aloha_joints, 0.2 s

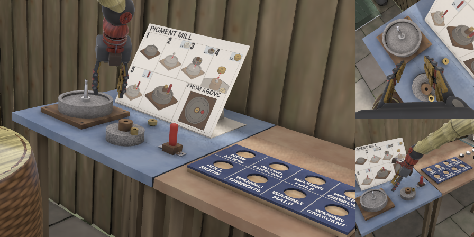R joints -7 10 65 60 36 29 112, 711 169 124, 32 33 -89, 72 -69 1, 58. Torso joints 256. Base. Camera -421 -713 545, 82 47 -33, 52 -85 8
[-0.130, 0.167, 1.126, 1.039, 0.633, 0.504, 1.948, 0.44, 0.256, 0.000, 0.000, 0.000]

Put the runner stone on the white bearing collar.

[-0.048, 0.061, 1.226, 1.087, 0.759, 0.472, 1.807, 0.44, 0.256, 0.000, 0.000, 0.000]
